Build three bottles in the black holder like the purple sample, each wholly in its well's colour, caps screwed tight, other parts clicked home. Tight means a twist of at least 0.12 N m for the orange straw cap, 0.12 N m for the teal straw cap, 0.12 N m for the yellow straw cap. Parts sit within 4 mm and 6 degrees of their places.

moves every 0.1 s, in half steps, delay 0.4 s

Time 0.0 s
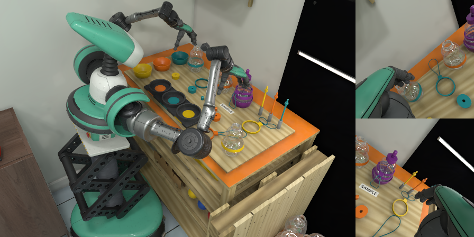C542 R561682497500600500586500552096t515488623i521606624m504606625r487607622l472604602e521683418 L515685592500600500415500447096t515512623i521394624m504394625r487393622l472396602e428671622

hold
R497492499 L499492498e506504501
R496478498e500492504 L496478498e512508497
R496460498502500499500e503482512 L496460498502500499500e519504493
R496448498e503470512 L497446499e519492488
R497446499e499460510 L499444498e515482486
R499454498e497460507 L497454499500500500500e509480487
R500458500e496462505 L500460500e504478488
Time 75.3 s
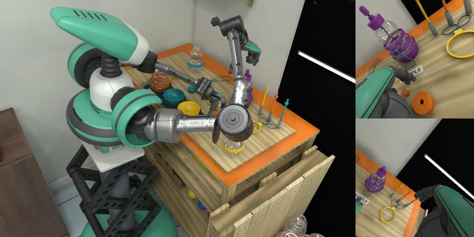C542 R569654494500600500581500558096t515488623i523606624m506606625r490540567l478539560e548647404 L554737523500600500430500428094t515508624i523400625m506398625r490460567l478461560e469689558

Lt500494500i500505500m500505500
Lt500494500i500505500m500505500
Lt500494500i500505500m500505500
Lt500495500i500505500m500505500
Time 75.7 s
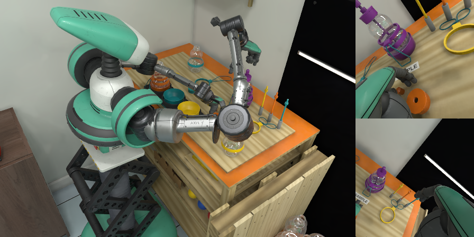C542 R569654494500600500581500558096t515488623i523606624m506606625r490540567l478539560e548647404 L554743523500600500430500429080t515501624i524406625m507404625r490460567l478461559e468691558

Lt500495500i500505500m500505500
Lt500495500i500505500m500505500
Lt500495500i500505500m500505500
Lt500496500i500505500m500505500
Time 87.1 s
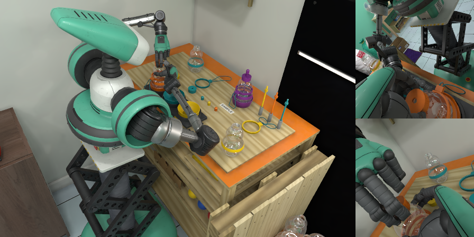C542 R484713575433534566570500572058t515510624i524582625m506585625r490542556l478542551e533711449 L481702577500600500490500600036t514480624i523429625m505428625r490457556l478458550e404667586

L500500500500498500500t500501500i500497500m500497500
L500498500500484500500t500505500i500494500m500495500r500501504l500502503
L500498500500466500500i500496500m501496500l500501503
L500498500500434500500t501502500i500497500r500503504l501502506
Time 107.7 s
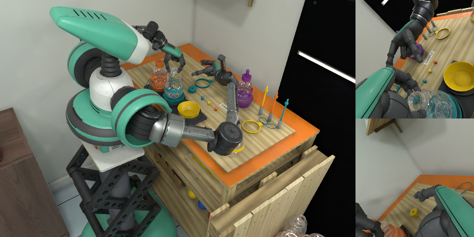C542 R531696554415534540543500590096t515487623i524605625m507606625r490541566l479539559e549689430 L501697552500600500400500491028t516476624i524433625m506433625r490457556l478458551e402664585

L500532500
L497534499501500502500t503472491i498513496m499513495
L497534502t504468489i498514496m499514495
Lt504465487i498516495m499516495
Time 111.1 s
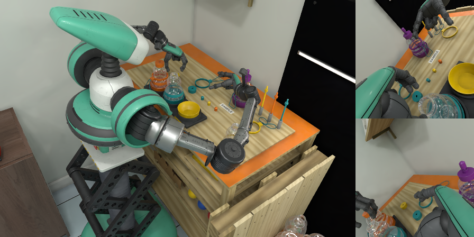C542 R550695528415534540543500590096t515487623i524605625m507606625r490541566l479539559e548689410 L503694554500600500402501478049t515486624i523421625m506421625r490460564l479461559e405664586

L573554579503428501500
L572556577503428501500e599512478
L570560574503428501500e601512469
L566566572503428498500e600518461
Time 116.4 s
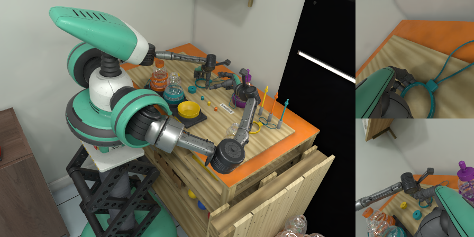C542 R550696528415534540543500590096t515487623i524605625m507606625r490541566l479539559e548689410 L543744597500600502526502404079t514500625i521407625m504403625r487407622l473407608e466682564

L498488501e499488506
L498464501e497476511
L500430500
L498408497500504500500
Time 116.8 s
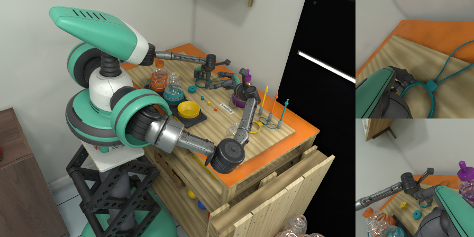C542 R550696528415534540543500590096t515487623i524605625m507606625r490541566l479539559e548689410 L543744598500600502526502404079t515500624i521407625m504403625r487408621l472409608e466682564

L495398492500514500500
L488402481500530500500
L479416463500552500500t500463496i499525499m501507500e434464553
L470432445500572500500e414470559
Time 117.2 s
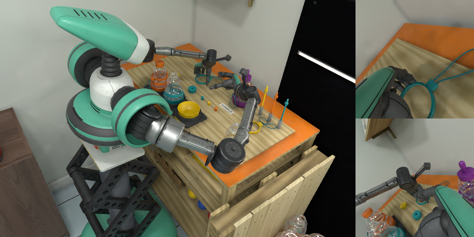C542 R550696528415534540543500590096t515487623i524605625m507606625r490541566l479539559e548689410 L543735598499600502526502404079t516499625i521407625m504404625r487408621l472409608e465678566

L464444435500582500500e413476553
L463446434500584500500e412480544
L462448432498584501500e415484534
L465450432498584501500e420486527
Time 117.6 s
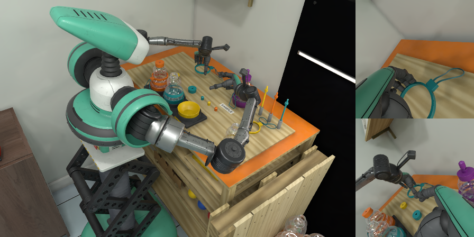C542 R551696528415534540543500590096t515487623i524605625m507606625r490541566l479539559e548689410 L540716592500600502500502400079t516499625i521407625m504404625r487408621l472409608e457671573

L465450432498584501500e427486520
L463450434498584501500
L462448432498584501500
L463448434500584500500
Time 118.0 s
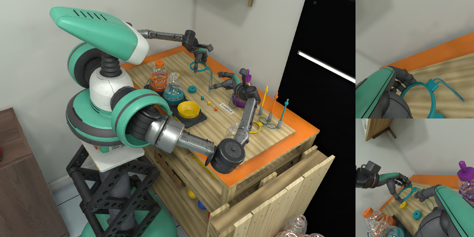C542 R550696528415534540543500590096t515487623i524605625m507606625r490541566l479539559e548689410 L533706579501600502445502417079t515499625i521407625m504404625r487408621l472409608e440666583

L460448436499584498500
L456448441497584499500
L450448444498584501500e468492501
L446450451498584501500e472494501
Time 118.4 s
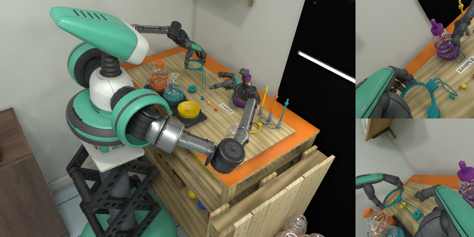C542 R550696528415534540543500590096t515487623i524605625m507606625r490541566l479539559e548689410 L525695565501600502408502461079t515499625i521407625m504404625r487408621l472409608e426664586

L436452469498584501500e469496500
L430468487497584502500
L433504502496584500500
L446542508496582500500
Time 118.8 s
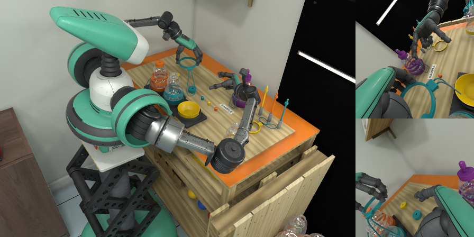C542 R550696528415534540543500590096t515487623i524605625m507606625r490541566l479539559e548689410 L516685553502600501402501518079t515499625i521407625m504404625r487408621l472409608e417663587

L468562509498574501500t500463497r501506500
L486564504498560501500
L497554499498536501500
L500538500498516501500
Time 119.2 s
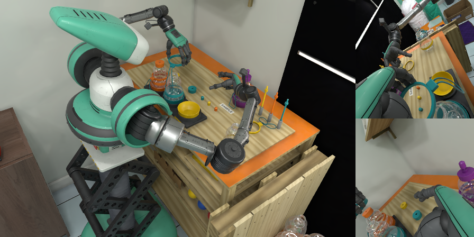C542 R550696528415534540543500590096t515487623i524605625m507606625r490541566l479539559e548689410 L504681550502600500423501564079t515499625i521407625m504404625r487408621l473409608e412664587

L500518500
hold
L500500500
L500500500
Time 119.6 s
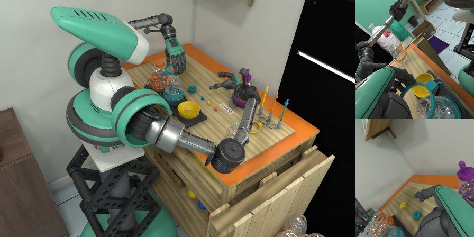C542 R550696528415534540543500590096t515487623i524605625m507606625r490541566l479539559e548689410 L499693551501600498455502589079t515499625i521407625m504404625r487408621l472409608e413670587

hold
hold
hold
hold
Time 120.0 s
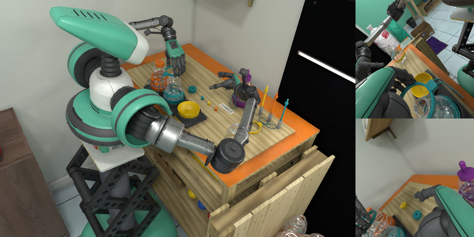C542 R550696528415534540543500590096t515487623i524605625m507606625r490541566l479539559e548689410 L499695551501600498457502590079t515500625i521407625m504404625r487408621l472409608e413670586

hold
hold
hold
hold
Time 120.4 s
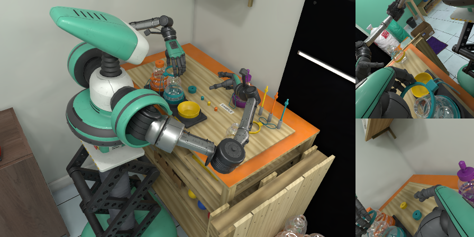C542 R550696528415534540543500590096t515487623i524605625m507606625r490541566l479539559e548689410 L499695551501600498457502590079t515500625i521407625m504404625r487408621l472409608e413670586

hold
hold
hold
hold
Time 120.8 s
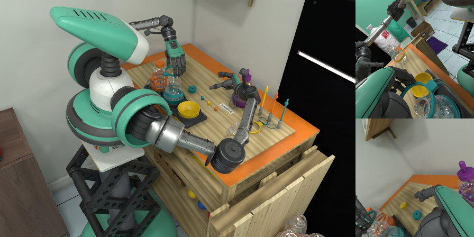C542 R550696528415534540543500590096t515487623i524605625m507606625r490541566l479539559e548689410 L499695551501600498457502590079t515500625i521407625m504404625r487408621l472409608e413670586

hold
hold
hold
hold
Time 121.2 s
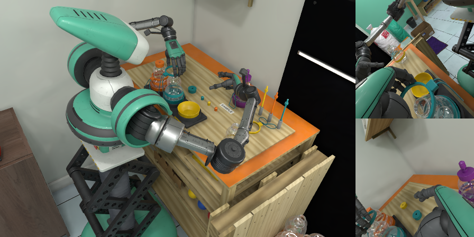C542 R550696528415534540543500590096t515487623i524605625m507606625r490541566l479539559e548689410 L499695551501600498457502590079t515500625i521407625m504404625r487408621l472409608e413670586

hold
hold
hold
hold
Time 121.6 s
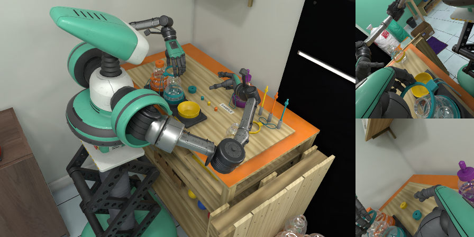C542 R550696528415534540543500590096t515487623i524605625m507606625r490541566l479539559e548689410 L499695551501600498457502590079t515500625i521407625m504404625r487408621l472409608e413670586

hold
hold
Lt502463497i498525499
hold
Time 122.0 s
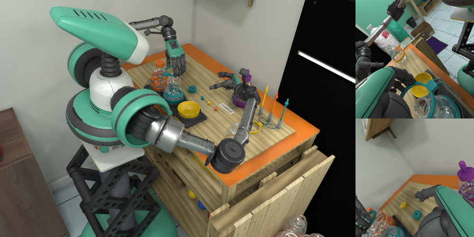C542 R550696528415534540543500590096t515487623i524605625m507606625r490541566l479539559e548689410 L499695551501600498457502590079t515500625i521407625m504404625r487408621l472409608e413670586

hold
hold
hold
hold
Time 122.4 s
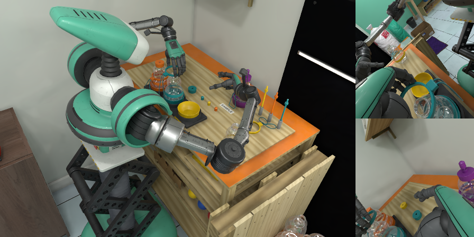C542 R550696528415534540543500590096t515487623i524605625m507606625r490541566l479539559e548689410 L499695551501600498457502590079t515500625i521407625m504404625r487408621l472409608e413670586

hold
hold
hold
L501518502502500503500
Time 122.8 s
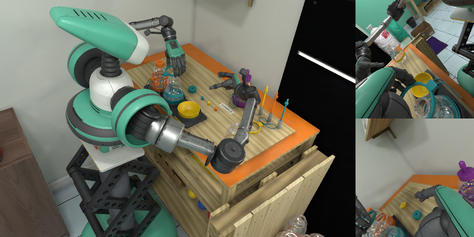C542 R550696528415534540543500590096t515487623i524605625m507606625r490541566l479539559e548689410 L499695551501600498457502590079t515500625i521407625m504404625r487408621l472409608e413670586

L501538502502500506500e504502500
L501556502
L501562502
L500568500
L499566498
L497558499
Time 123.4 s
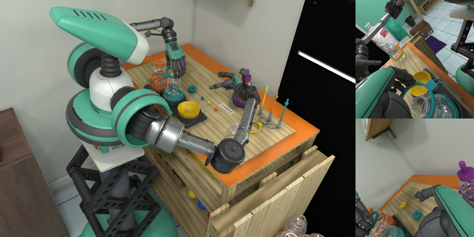C542 R550696528415534540543500590096t515487623i524605625m507606625r490541566l479539559e548689410 L499698551499600499457501590079t515500625i521407625m504404625r487408621l472409608e413671586

L500544500
L501528502
L500518500
hold
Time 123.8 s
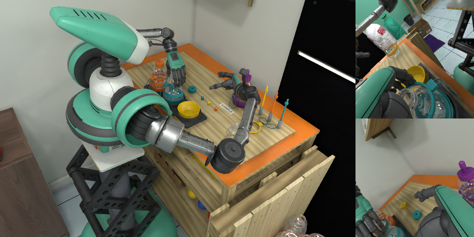C542 R550696528415534540543500590096t515487623i524605625m507606625r490541566l479539559e548689410 L499712551498600499457500590079t515500625i521407625m504404625r487408621l472409608e412675586

hold
L500502500
L500502500
hold
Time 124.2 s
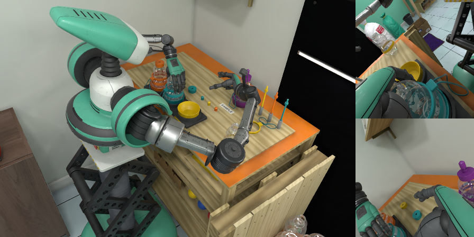C542 R550696528415534540543500590096t515487623i524605625m507606625r490541566l479539559e548689410 L499719552498600499457500590079t515500625i521407625m504404625r487408621l472409608e411677586

Lt500482500i499513500m500503500r501503500
Lt499500500i500500501m500500501r500500501
Lt500501500i500499500m500499500r500499500l500499500
Lt500501500i500499500m500498500r500498500l500498499
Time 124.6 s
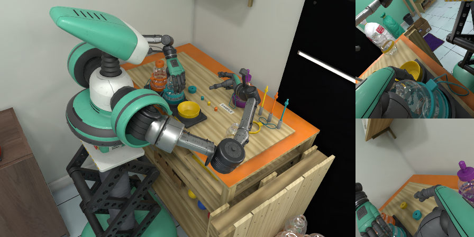C542 R550696528415534540543500590096t515487623i524605625m507606625r490541566l479539559e548689410 L499720551498600499457500590079t515500625i521407625m504404625r487408621l472409608e411677586

Lt500501501i500498500m500498500r500498500l500497499
Lt500502500i500498500m500497500r500497500l500496498
Lt500506500i500493500m500494500r500490500l499489495
Lm500496500r500491500l500492496
Ll499493496
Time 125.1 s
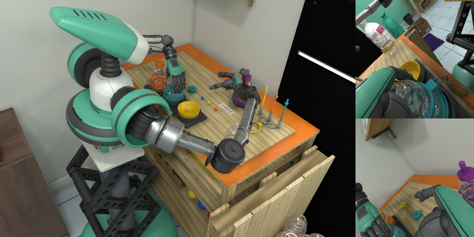C542 R550696528415534540543500590096t515487623i524605625m507606625r490541566l479539559e548689410 L499720551498600499457500590084t515503624i521405625m504402625r487406622l473409609e411677586

hold
hold
hold
hold
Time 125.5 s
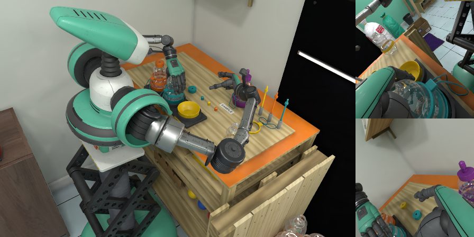C542 R550696528415534540543500590096t515487623i524605625m507606625r490541566l479539559e548689410 L499720552498600499457500590096t515509624i521397625m504397625r487397622l473402605e411677586

hold
L500496500
L503490501
L504482500
L502480499500500496500
L499484498
L497492499
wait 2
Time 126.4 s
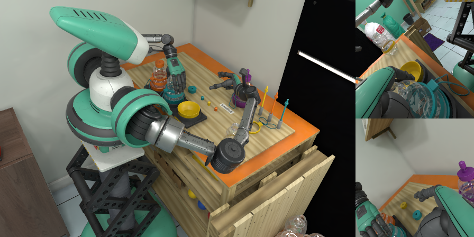C542 R550696528415534540543500590096t515487623i524605625m507606625r490541566l479539559e548689410 L500718552498600499457500590096t515509624i521397625m504397625r487396622l473402605e412677586

hold
Lt500493500i500504500m500505500r500505500l500506503
Lt500488500i500510500m500511500r500511500l500511504
Lt500488500i500511500m500512500r500512500l500505502
Lt500490500i500511500m500512500r500511500l500503501
Li500504500m500505500r500505500
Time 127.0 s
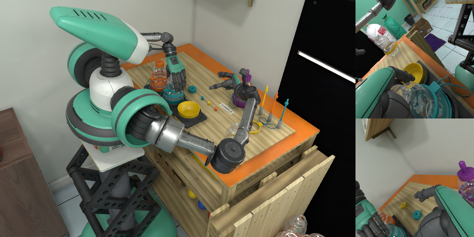C542 R550696528415534540543500590096t515487623i524605625m507606625r490541566l479539559e548689410 L500716551500600499457501590096t515509624i521397625m504397625r487396622l473402605e411676586

Li500504500m500504500r500504500
Lt500497500i500499500m500501500r500505500l499502499
L500498500t500493500i500502500m500502500
Lt500488500i500504500m500503500
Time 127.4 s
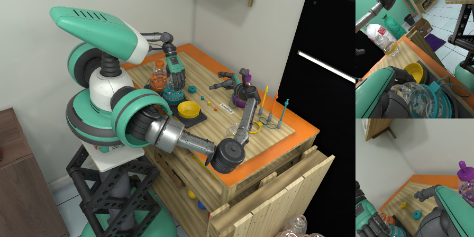C542 R550696528415534540543500590096t515487623i524605625m507606625r490541566l479539559e548689410 L500716551500600499457501590069t515495624i521410626m504411625r487410622l473412610e411676586

hold
Lt500489499i500506500m500506499r500502500l500501500
Lm500507499
Lt500492499
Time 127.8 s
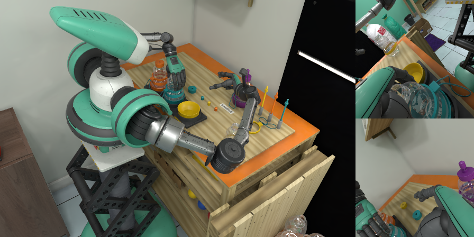C542 R550696528415534540543500590096t515487623i524605625m507606625r490541566l479539559e548689410 L500716551500600499457501590064t515492624i521413626m504412626r487416622l473415609e411676586

Lt500494500i500503500m500504500l500501500
Lt499496500i500502500m500503500
L500502500t499498500i500501500m500502500
L500514500i500500499
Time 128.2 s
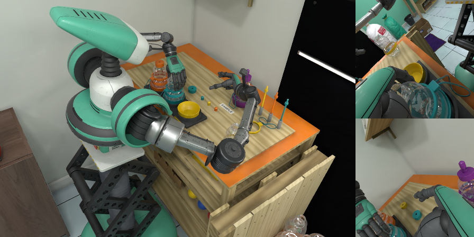C542 R550696528415534540543500590096t515487623i524605625m507606625r490541566l479539559e548689410 L500716552500600499457501590060t515489624i521414626m504413625r487416622l472416609e411676586

L500526500t500498500i500499500
L500530500t499498500i500499500m500501500
L500534500500500500500i500501500m500502500
Lt500497500l500501500e497504499
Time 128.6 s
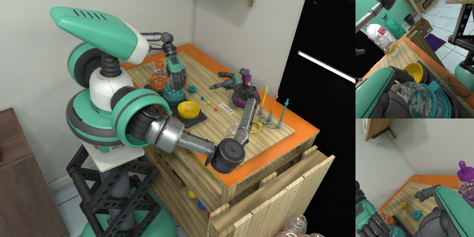C542 R550696528415534540543500590096t515487623i524605625m507606625r490541566l479539559e548689410 L500716552500600499457501590061t515490624i521415626m504413625r487417622l472417609e411676586

L499534503
Li500499501
hold
hold
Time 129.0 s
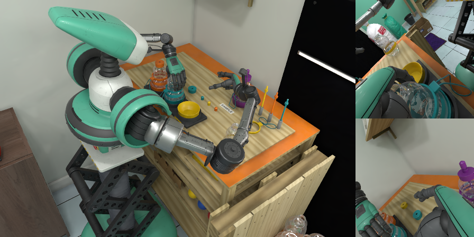C542 R550695528415534540543500590096t515487623i524605625m507606625r490541566l479539559e548689410 L500717551501600499457501590061t515492624i521415625m504415625r487418622l472417609e411677586

L499518503t500498500
L499504503t500501500i500500499
L501502502i500499500m500499500r500499500l500499500
Lt500503500i500498500m500498500r500498500l500498500
Lt500504500i500497500m500497500r500497500l500497500
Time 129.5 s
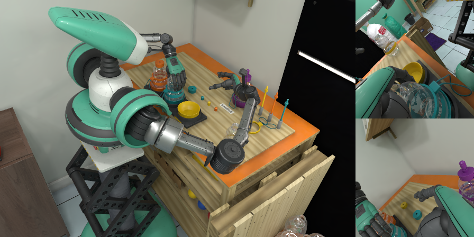C542 R550696528415534540543500590096t515487623i524605625m507606625r490541566l479539559e548689410 L500717551501600499457501590061t515492624i521415625m504415625r487418622l472418609e411676586

L498500501t500505500i500497500m500496500r500496500l500497500
L498488501t500510500i500492500m500490500r500490500l501492499
L500472500t500513501i500488501m500483500r500485500l500488497
L502450499t500514500i500486500m500481500r500487500l500487495
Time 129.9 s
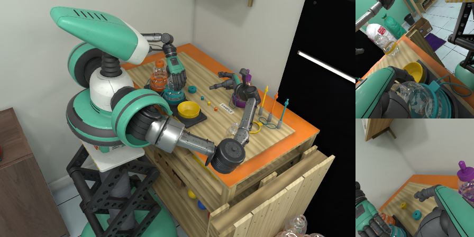C542 R550696528415534540543500590096t515487623i524605625m507606625r490541566l479539559e548689410 L500717551501600499457501590063t516492624i521414625m504414625r487416622l472416609e411676586

L499434498t500508499m500491500r500489500l499490495
L501416502m500499500l500494497e509474504
L504416507500496500500e514470503
L524462527500484500500
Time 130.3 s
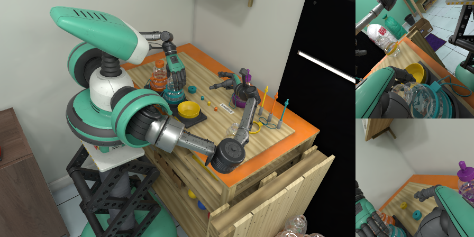C542 R550696528415534540543500590096t515487623i524605625m507606625r490541566l479539559e548689410 L500715552501600499457501590084t515503624i521404626m504403625r487406622l472407608e411675586

R497502502 L544522548500468500500
R480508510 L555564558499460503500
R461514520 L553574559501458502500
R436522533 L552576557502458499500
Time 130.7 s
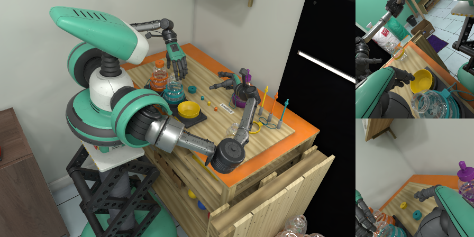C542 R550696528415534540543500590096t515487623i524605625m507606625r490541566l479539559e548689410 L501698553501600499455501589096t516511623i521396625m504395625r487395622l472397603e413671586

R417528541499498498500 L551576555502456499500
R407534544 L550578554502456499500e515516498
R409534543 L550576554502458499500
R417530541e500508526 L544572548502462499500
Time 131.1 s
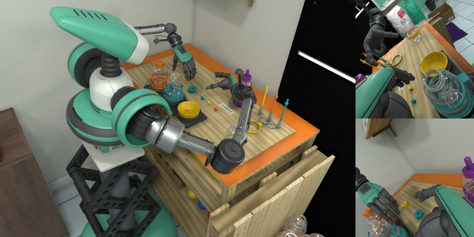C542 R545698531415534540543500590096t515487623i524605625m507606625r490541566l479539559e548689410 L511709564500600499433501574096t515511623i521396625m504395625r487395622l472397603e415673586

R427526534e502504525 L536564539501468502500
R447518524e501502521 L522550524502482499500
R465514515e500502514 L512538511502492499500
R483504506e500500507 L505520504
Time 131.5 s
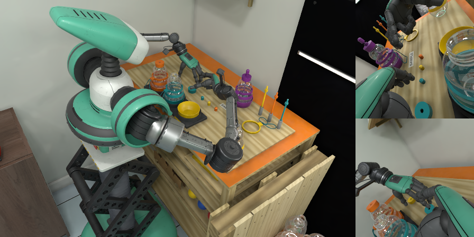C542 R527704539415534539542501591096t515487623i524605625m507606625r490541566l479539559e547693414 L521724575500600500414500551096t515511623i521396625m504395625r487395622l472397603e419677586

R494502502e501500502
Re501500502
hold
hold
